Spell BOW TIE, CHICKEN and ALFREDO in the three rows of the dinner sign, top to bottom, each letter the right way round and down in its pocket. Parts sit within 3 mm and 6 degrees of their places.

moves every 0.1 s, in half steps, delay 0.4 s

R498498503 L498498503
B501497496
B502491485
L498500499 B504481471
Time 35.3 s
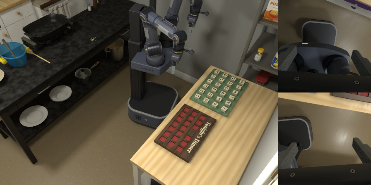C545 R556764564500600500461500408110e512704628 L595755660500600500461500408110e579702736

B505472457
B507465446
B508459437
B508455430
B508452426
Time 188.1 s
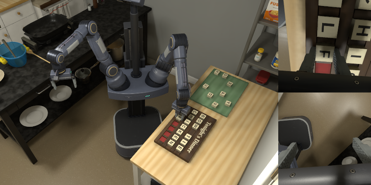C545 R384763521500600500401500488110e418704592 L562828510500600500579500439033e555712563

hold
L501498503
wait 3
L502480504
L508460510
L528452538
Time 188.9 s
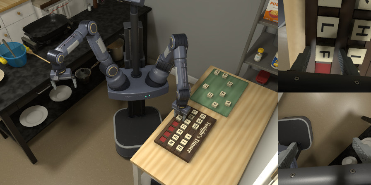C545 R384763521500600500401500488110e418704592 L562828510500600500579500439054e555712563

L549458570
L566474590
L573492599
L577498604
L575500603
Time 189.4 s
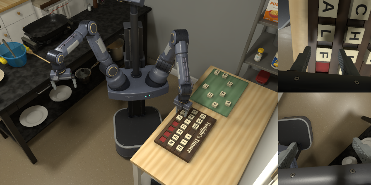C545 R384764521500600500401500488110e418704592 L566820516500600500579500439054e557709570

L575500603
L576500601500502500500
L577500604
L577500604
L575498603
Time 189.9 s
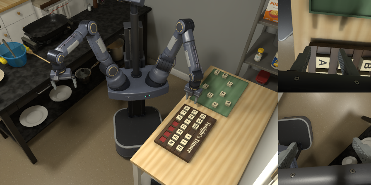C545 R384763521500600500401500488110e418704592 L586818542500600500579500439054e568705594

L579498605
L576500601
L578500602
L577500604
L577500604
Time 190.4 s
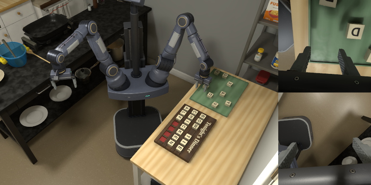C545 R384763521500600500401500488110e418704592 L607818570499600499579500438054e571706612

L572498596e531512381
L572498594502502497500e552530382
L572500594e569544418
L569502590
L562508586
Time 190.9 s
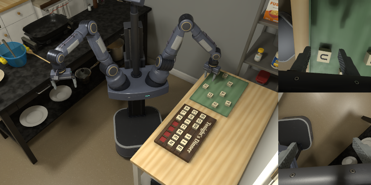C545 R384763522500600500401500488110e418704592 L628818597499600499579501439054e571706605

L551516574
L536522553
L520524529
L507516511
hold
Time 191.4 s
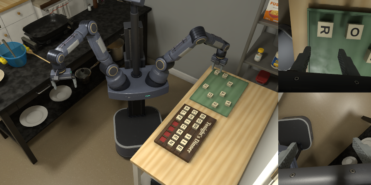C545 R384763521500600500401500488110e418704592 L646819620500600500579500438054e589717586

hold
L499498502
L499500502
L497512501
L496528500
L497532501
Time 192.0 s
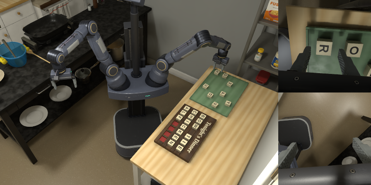C545 R384763521500600500401500488110e418704592 L650824626500600500579500438054e597723587

L499526502
L499516502
hold
hold
hold
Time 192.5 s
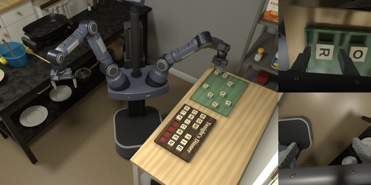C545 R384763521500600500401500488110e418704592 L650829626500600500579500438054e599725586

hold
L498498499
hold
hold
L498500499500500500470
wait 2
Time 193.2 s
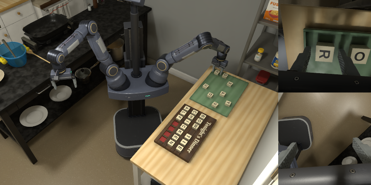C545 R384763521500600500401500488110e418704592 L650830626500600500579500438054e600726586

L499498502
hold
hold
hold
L499484502
L498464499
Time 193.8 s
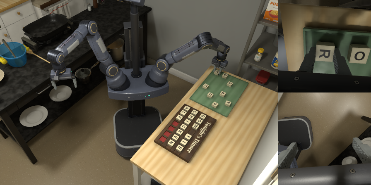C545 R384763521500600500401500488110e418704592 L650830626500600500579500438033e600726586

L490444478
L476434448
L460448416
L451478397
L444494388
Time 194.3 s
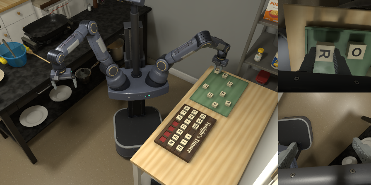C545 R384763521500600500401500488110e418704592 L650825625500600500579500438033e598724586

L442498384
L436500383
L434500386
L434498389
L432498390
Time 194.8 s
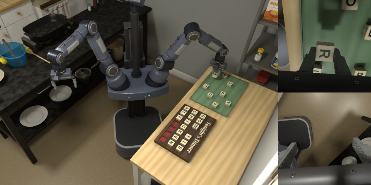C545 R384763521500600500401500488110e418704592 L637817600500600500579500438033e579711587

L428498392
L426498395
L421500395
L422500398497498501500
L418500397
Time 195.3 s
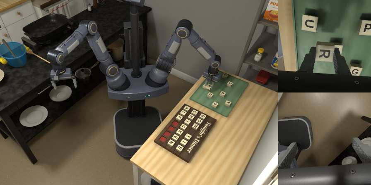C545 R384763521500600500401500488110e418704592 L617817567500600501579500438033e563705585

L417498402499500502500
L413498401
L412498406
L410500409
L407500410
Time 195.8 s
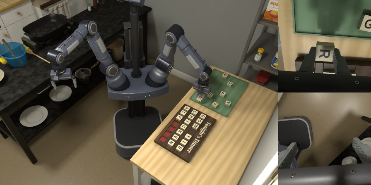C545 R384763521500600500401500488110e418704592 L597817542501600500579500439033e550706575

L410498414
L412500418
L419508429
L431518441
L457524464
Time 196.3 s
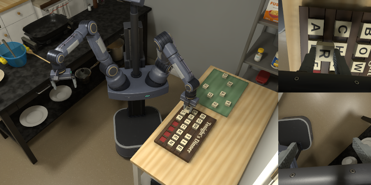C545 R384763521500600500401500488110e418704592 L570817514501600501579500439033e530712563

L477526481
L494518494
L500506500
hold
hold
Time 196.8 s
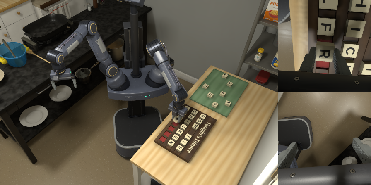C545 R384764521500600500401500488110e418704592 L554821501500600501579500439033e521718556

hold
hold
L503500502
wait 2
L502510504500498500500
L502522504
L502524504
L501520503
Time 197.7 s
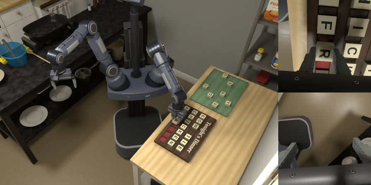C545 R384763521500600500401500488110e418704592 L554823500500600500579500439033e521719555

L502512501
hold
hold
hold
L501500503498500499521
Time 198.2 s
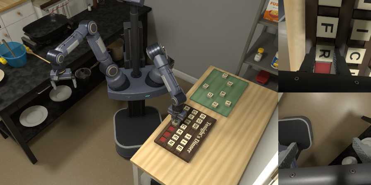C545 R384764521500600500401500488110e418704592 L554828501500600500580500440033e521721553

hold
hold
hold
hold
hold
hold
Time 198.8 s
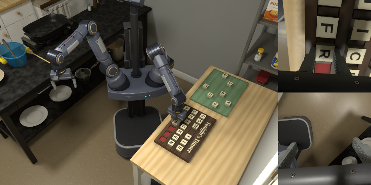C545 R384764521500600500401500488110e418704592 L554828500500600500580500440033e521721552

hold
L503480502
L511460509
L535452531
L566456557
L585472571501502503500
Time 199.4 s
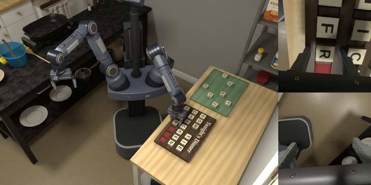C545 R384764521500600500401500488110e418704592 L554828501501600500580500440054e521721552

L596490580
L599500583500502500500
L597500583501502498500
L598498584501502498500
L598498584
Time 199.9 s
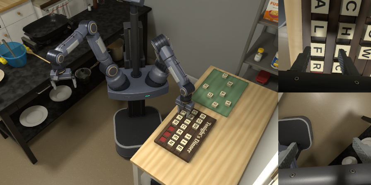C545 R384764521500600500401500488110e418704592 L569818513499600500579500439054e529713561

L600500585500504500500
L599500583
L599500583501502498500
L597500583501502498500
L597500583
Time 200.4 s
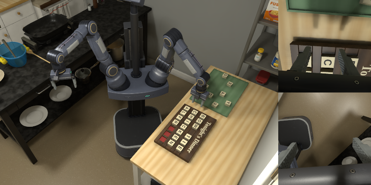C545 R384763521500600500401500488110e418704592 L596818535499600500578500437054e547708569

L597498583501502498500
L598498584501504498500
L597500583
L598500581500502500500
L597500583
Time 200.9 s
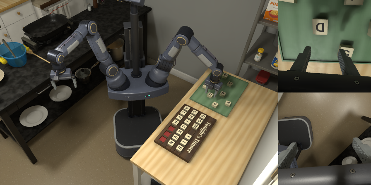C545 R384763521500600500401500488110e418704592 L623818556500600500576500435054e565709574

L595500582500502500500
L590500579
L577508569499502497500
L561518554499502497500
L539522536
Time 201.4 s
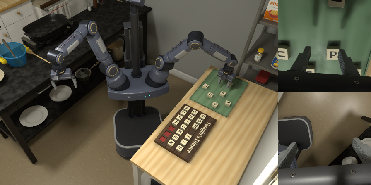C545 R384763521500600500401500488110e418704592 L650818578499600500575501433054e583717574

L519522519
L506512509
hold
L499498502
hold
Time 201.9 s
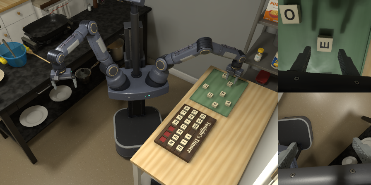C545 R384763521500600500401500488110e418704592 L667823592499600500574500432054e599729576

hold
hold
L497498501
L496498500e498502492
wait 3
L498516503
